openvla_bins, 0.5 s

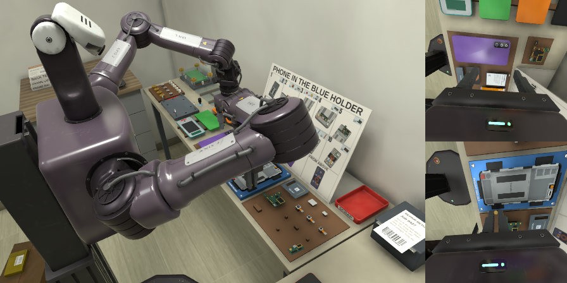R 121 130 950, 12 81 58, 88 -35 31, 8. L 74 -75 1161, 11 81 58, 89 -35 31, 81. Base. Camera 723, -11 -80 -58

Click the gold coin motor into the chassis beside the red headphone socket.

98 109 170 128 128 128 19 128 128 128 128 128 128 188 128 128 128
